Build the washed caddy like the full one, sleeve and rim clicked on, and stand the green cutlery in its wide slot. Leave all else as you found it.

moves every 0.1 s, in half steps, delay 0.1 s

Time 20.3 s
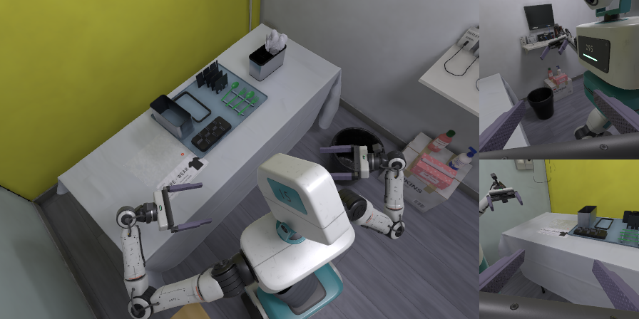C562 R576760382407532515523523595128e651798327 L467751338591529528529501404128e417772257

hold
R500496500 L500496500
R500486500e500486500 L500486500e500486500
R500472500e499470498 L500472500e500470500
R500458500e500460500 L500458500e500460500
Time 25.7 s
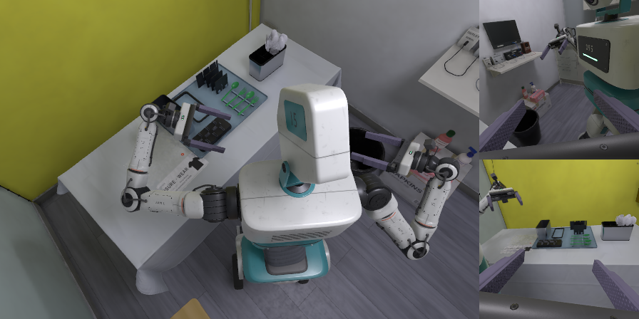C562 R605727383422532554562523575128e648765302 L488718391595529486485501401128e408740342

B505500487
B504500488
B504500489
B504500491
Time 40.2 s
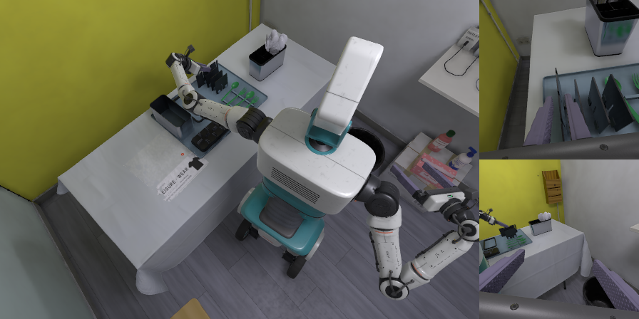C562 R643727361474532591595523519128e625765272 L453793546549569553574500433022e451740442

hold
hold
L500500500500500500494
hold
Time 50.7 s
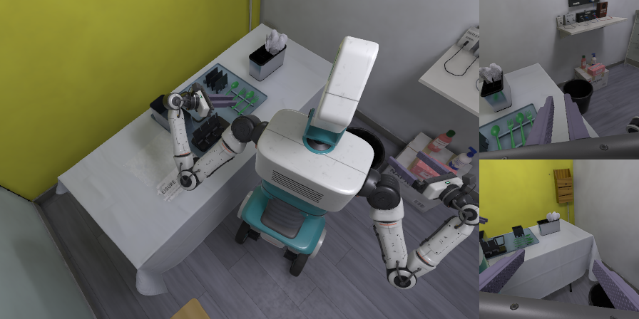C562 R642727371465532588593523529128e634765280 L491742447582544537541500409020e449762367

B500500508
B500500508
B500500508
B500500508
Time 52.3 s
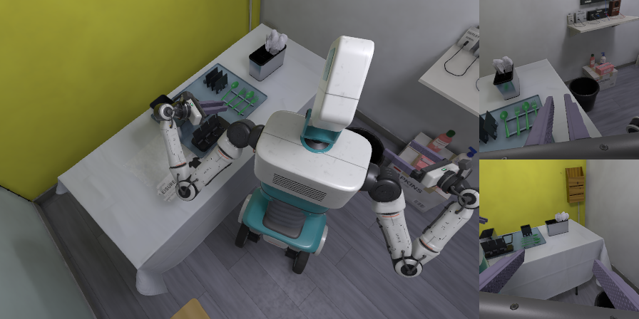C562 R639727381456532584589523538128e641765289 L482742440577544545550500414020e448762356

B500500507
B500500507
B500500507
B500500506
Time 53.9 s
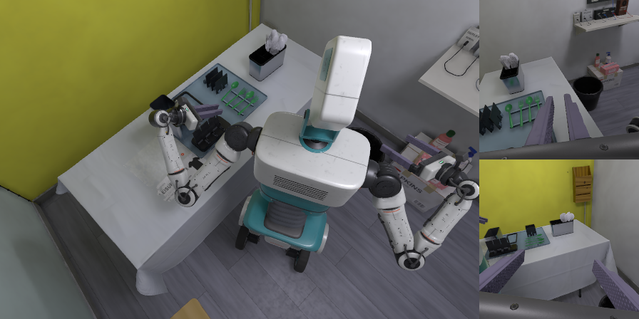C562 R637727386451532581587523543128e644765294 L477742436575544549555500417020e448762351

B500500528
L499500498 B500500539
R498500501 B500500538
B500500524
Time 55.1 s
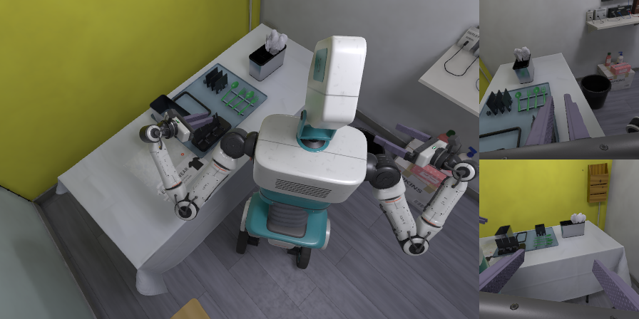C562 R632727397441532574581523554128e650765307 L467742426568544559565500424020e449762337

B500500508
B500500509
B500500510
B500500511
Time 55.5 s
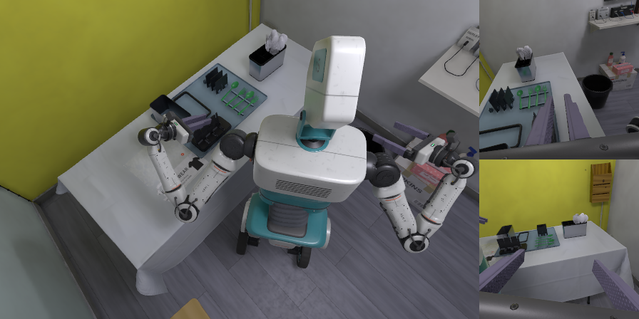C562 R631727399439532573579523556128e651765310 L465742424566544560567500426020e449762335

B500500512
B500500512
B500500513
B500500514
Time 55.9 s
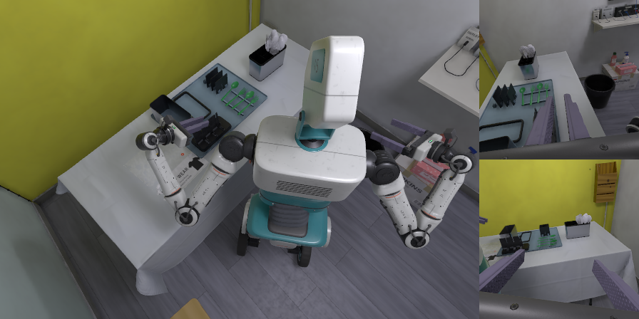C562 R629727402437532570577523559128e653765314 L462742421564544563570500429020e450762331

B500500514
B500500515
B500500515
B500500516
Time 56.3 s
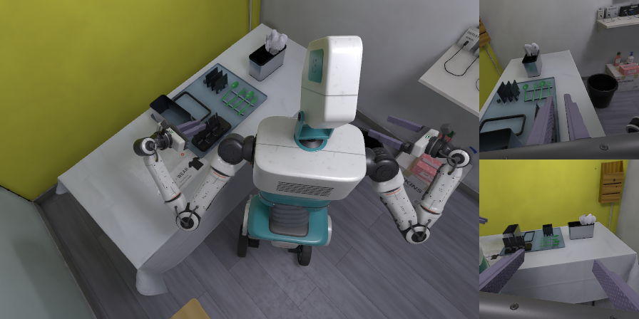C562 R627727405434532568575523562128e654765317 L459742417562544565573500431020e451762327

B500500516
B500500517
B500500517
B500500518
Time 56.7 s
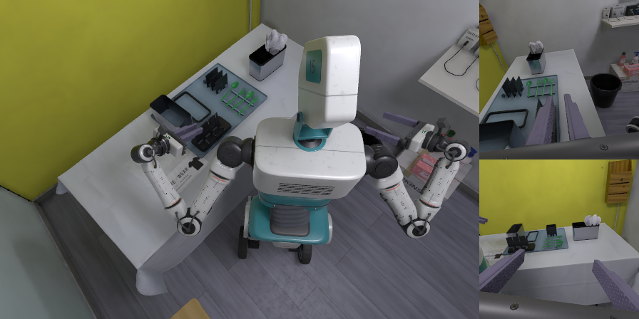C562 R624727409430532564571523566128e656765324 L456742412558544569576500436020e452762321

B500500518
B500500518
B500500518
B500500518
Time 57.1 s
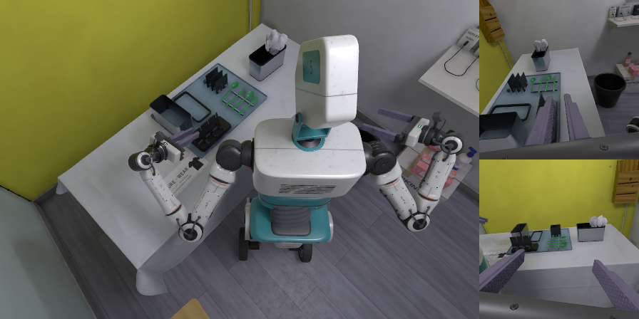C562 R621727413427532560568523570128e657765330 L453742407554544572580500440020e454762316

B500500517
B500500517
B500500518
B500500518
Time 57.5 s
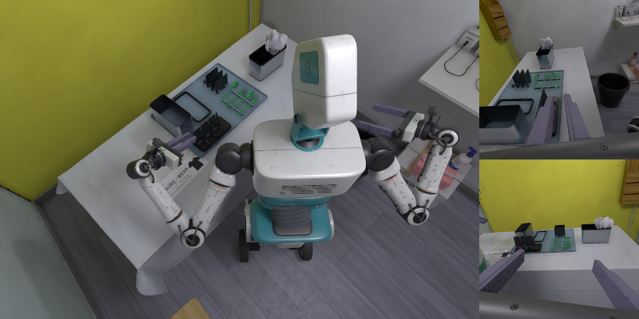C562 R617727417424532556564523573128e658765335 L450742401550544574583500444020e456762311

B500500517
B500500517
B500500516
B500500516
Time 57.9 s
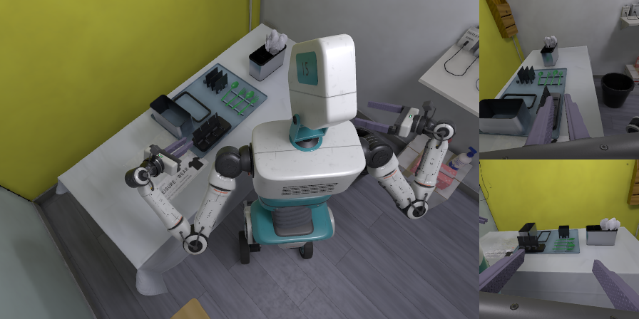C562 R614727420421532552560523577128e659765341 L447742396546544577586500449020e458762306

B500500515
B500500515
B500500514
B500500514
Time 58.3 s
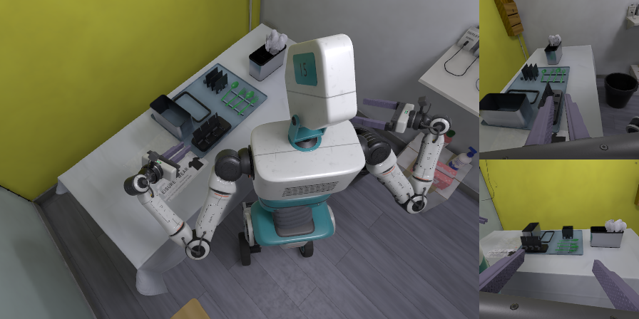C562 R610727423419532548556523579128e660765346 L445742391542544579588500453020e461762302

B500500513
B500500512
B500500511
B500500511
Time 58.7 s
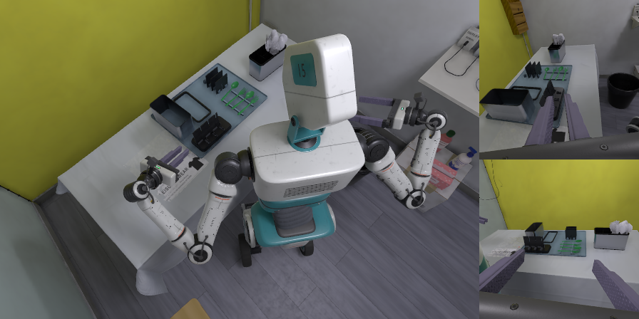C562 R608727425417532545553523582128e660765350 L444742387539544581590500456020e463762298

B500500510
B500500509
B500500508
B500500507
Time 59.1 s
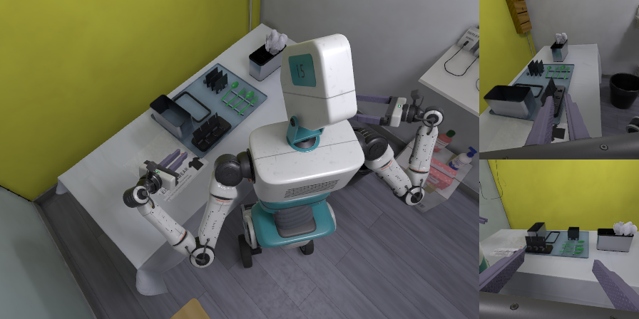C562 R605727427415532542551523583128e660765353 L443742384537544582591500459020e464762296

B500500506
B500500505
B500500504
B500500503
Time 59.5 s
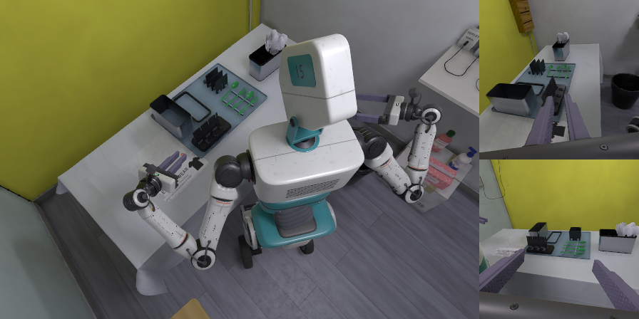C562 R604727428415532541549523584128e660765355 L442742382536544582592500460020e465762295

hold
B500500501
B500500504
B500500512
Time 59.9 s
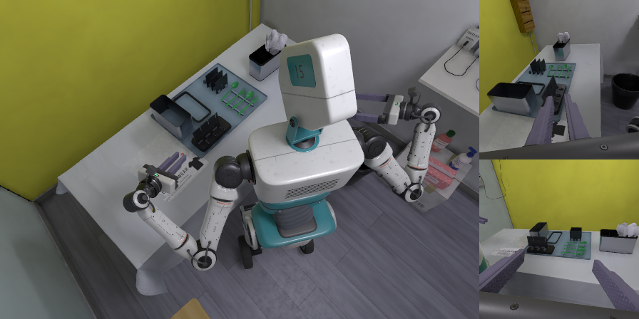C562 R604727428415532541549523584128e660765355 L442742381535544583592500461020e465762294

B500500523
B500500534
R498500501 B500500544
B500500553
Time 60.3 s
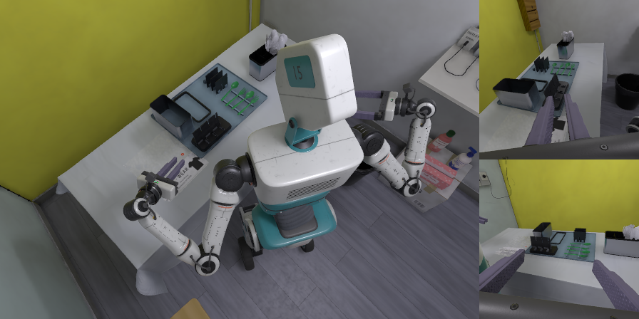C562 R597727432411532533542523588128e659765366 L440742373528544585595500468020e471762286

L499502498 B500500561
B500500567
L500500500500498500500 B500500572
B500500575
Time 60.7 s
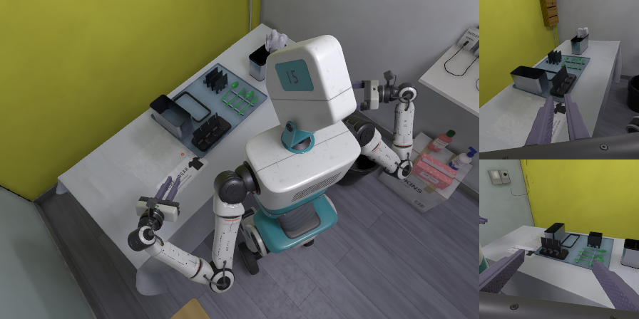C562 R581727440407532516524523594128e653765388 L438742351511544589599500487020e486763272

B500500578
B500500578
B500500577
R500500500 L500500500 B500500574
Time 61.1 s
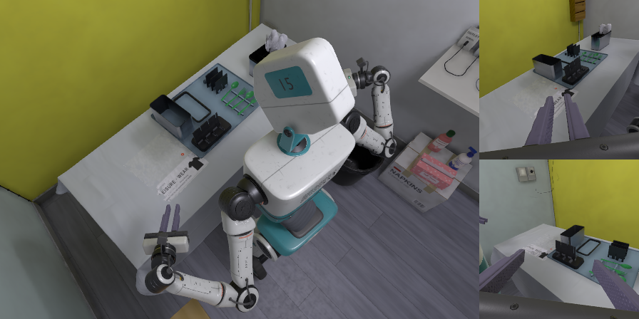C562 R562727444405532496504523597128e645765406 L441742328492544589600500509020e502763262

B500500570
B500500564
B500500557
B500500549
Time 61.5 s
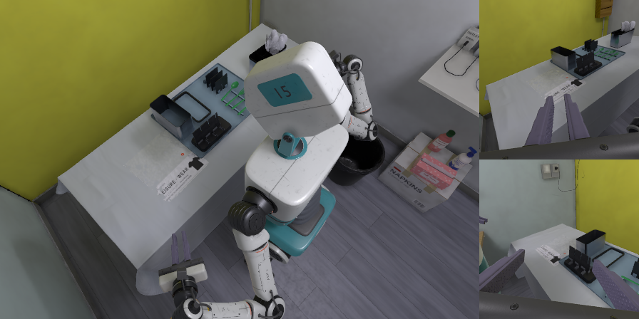C562 R542727445408532476483523596128e631765425 L448742305473544586595500530020e522763254

B500500540
B500500530
B500500519
R503500501 L499500503500502500500
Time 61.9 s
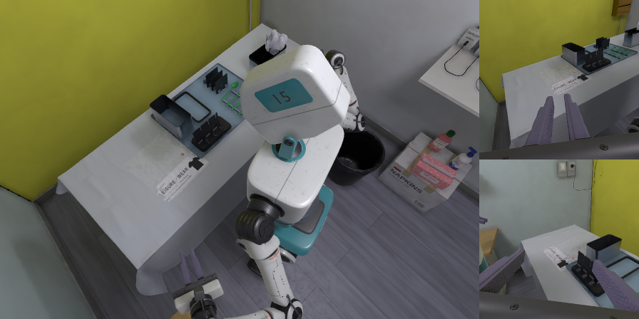C562 R529727443412532464471523593128e620765436 L455742292462544581591500543020e536763251

hold
hold
hold
hold
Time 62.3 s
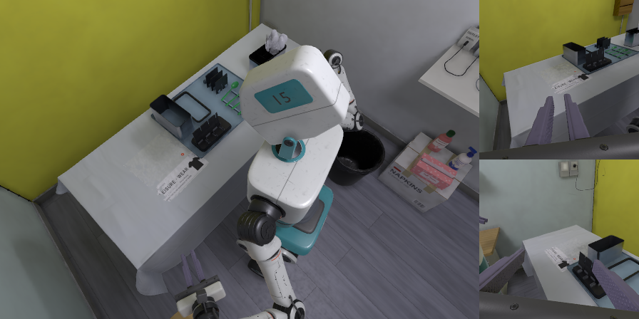C562 R529727443413532464470523593128e620765435 L455742292462544581591500542020e536763250

R485510521501506497482
R467524545502514496500
R451536566505522492500
R444544580506528491500
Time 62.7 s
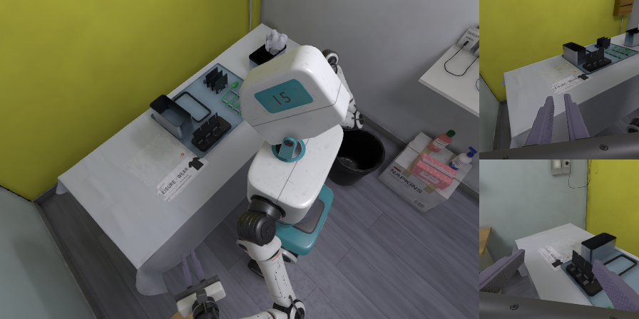C562 R523732451411536472479523595120e620764437 L455742292462544581591500542020e536763250

R439550588506530491500
R439552590505532490500
R440552589505532490500e505476530
R441554587506532491500e500474533
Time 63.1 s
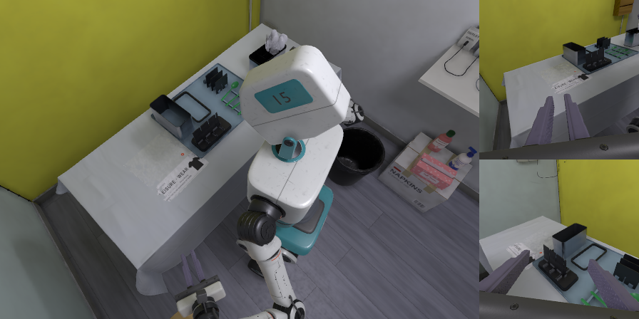C562 R509743470410543494502520598110e621760443 L455742292462544581591500542020e536762250

R441554587506532491500e493474542
R442554588506530491500
R444554587505530490500
R444554587505532490500
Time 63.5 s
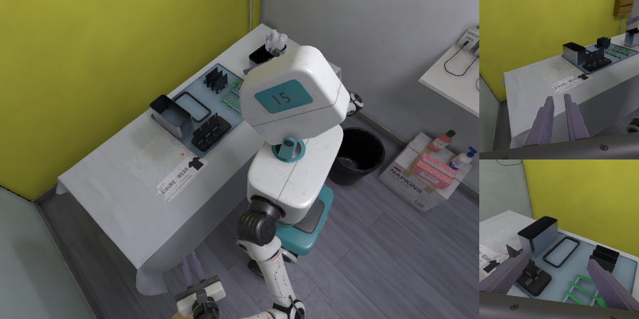C562 R497755489414549515525515596110e618754454 L455742292462544581591500542020e536763250

R444556587506532491500
R444556584506530491500
R446558583506530491500
R449558584506532491500
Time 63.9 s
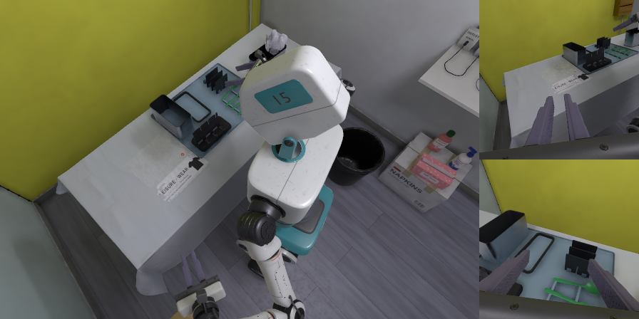C562 R485767507423554535546508588110e607749467 L455742292462544581591500542020e536763250

R450562583506532491500
R453562576506530491500
R462556557505524492500
R476546536503516493500
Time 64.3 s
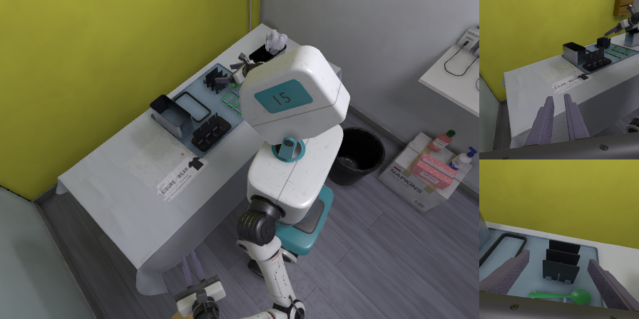C562 R475780523436557552564501577110e590757471 L455742292462544581591500542020e536763250

R490528518501510497500
R496510505500504500500
R500500500
hold
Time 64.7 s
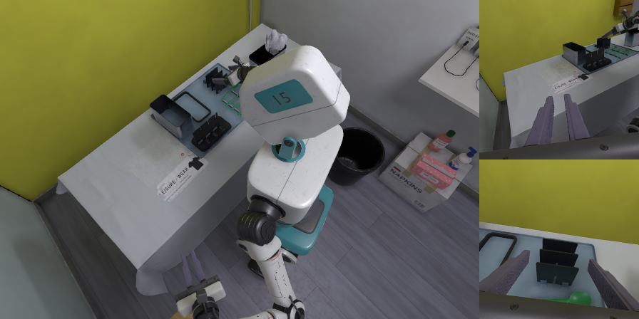C562 R474784525439557555567500574110e586760470 L455742292462544581591500542020e536763250

R500502500
R496512505
R491526508
R489532509
R491534508
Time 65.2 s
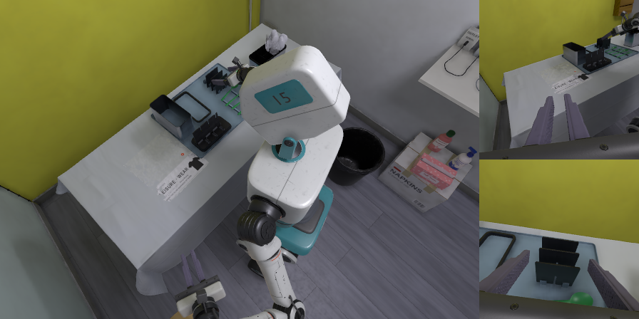C562 R472789527439558555567500574110e584762469 L455742292462544581591500542020e536763250

R491530508
R493526507
R495514503
hold
